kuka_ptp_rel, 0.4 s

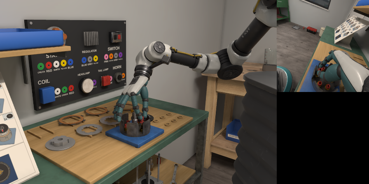R joints 2 42 108 76 -76 -21, 400 -283 94, -17 27 -95, 77 63 4, 48, tips 19 35 125, 21 58 127, 4 139 114, -16 134 108, -35 118 91. Torso joints 437. Base. Camera 505 516 405, -11 -96 -27, -99 12 1

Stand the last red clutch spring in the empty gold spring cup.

PTP_REL {A1 0.08, A2 -1.61, A3 -1.55, A4 -1.12, A5 -0.14, A6 -1.62}
GRIP(33.3)
